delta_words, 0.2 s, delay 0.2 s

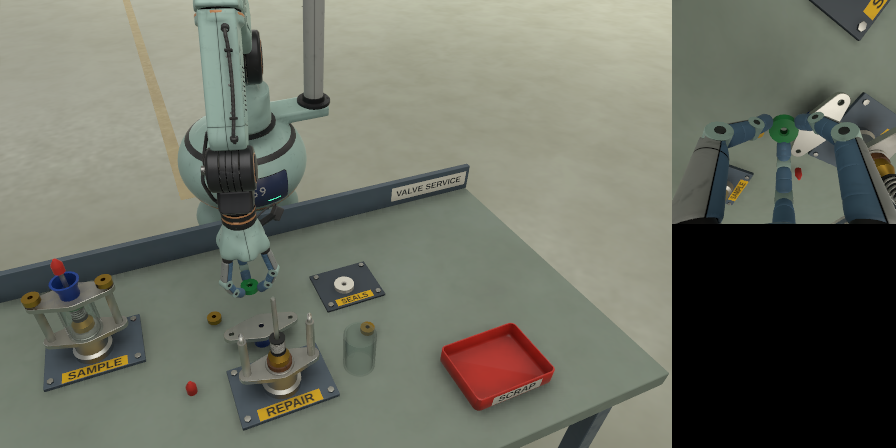R -164 674 689, 0 100 -1, 38 -1 -92, 29, tips 0 -23 146, 20 11 146, -19 11 146. Base. Camera 1566, 0 61 79, 100 0 0

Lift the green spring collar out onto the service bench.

R left 7 down 64 away 17 close 15t500508497i490493495m510495495
